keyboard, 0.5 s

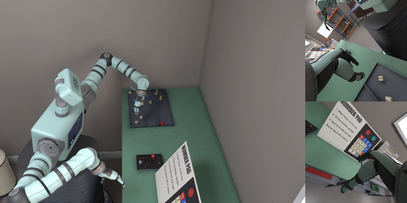R -150 1107 751, 0 100 0, 98 0 -21, 81, tips 13 -10 103, 18 89 104, 3 90 105. L -63 1214 1362, -1 100 -5, 20 6 98, 15, tips 13 -20 104, 13 -59 105, 6 -37 62. Camera 1331, 2 63 77, 100 -3 0

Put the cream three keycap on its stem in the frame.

L> d5 f57 w67 q17 z6 thumb 0 4 0 index -1 -4 0
